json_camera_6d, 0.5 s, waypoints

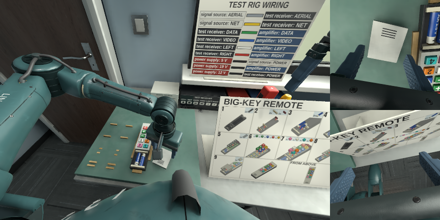R 346 -50 266, -1 72 69, 99 9 -8, 110. L -3 155 459, -1 73 68, -91 -29 30, 67. Base. Camera 492, 0 -73 -68
{"right": {"position": [0.346, -0.050, 0.266], "rotation": [0.118, -0.685, 0.719, 0.993, 0.087, -0.080], "gripper": 0.110}, "left": {"position": [-0.003, 0.155, 0.459], "rotation": [-0.420, 0.616, -0.666, -0.907, -0.292, 0.302], "gripper": 0.067}, "base": [0.000, 0.000, 0.000]}

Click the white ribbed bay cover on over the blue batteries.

{"right": {"position": [0.346, -0.050, 0.266], "rotation": [0.118, -0.685, 0.719, 0.993, 0.087, -0.080], "gripper": 0.110}, "left": {"position": [-0.003, 0.172, 0.476], "rotation": [-0.420, 0.617, -0.665, -0.907, -0.292, 0.302], "gripper": 0.067}, "base": [0.000, 0.000, 0.000]}
